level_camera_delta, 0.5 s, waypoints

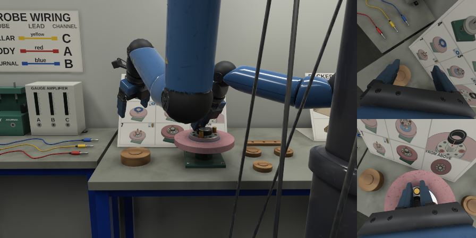R 69 265 936, -29 83 47, 86 1 52, 20. L -153 206 938, -21 84 50, 72 -22 66, 84. Base. Camera 379, 0 25 97, 100 -1 0

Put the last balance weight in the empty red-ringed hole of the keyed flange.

R530462484500500500529 L500500500 B500500500
